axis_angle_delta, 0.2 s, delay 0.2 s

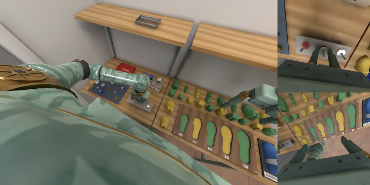R 405 -242 292, 0 0 -100, 0 -100 0, 110. L 336 179 53, 0 0 -100, 10 -99 0, 29. Base. Head 32 59. Camera 93 36 632, 43 27 -86, 54 -84 0

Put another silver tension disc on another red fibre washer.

right position: 0.0 0.0 0.0
left position: 0.0 0.0 -0.7; rotation: -0.53 -0.84 0.07 0.2; gripper: 3.9
base: 0.0 0.0 0.0
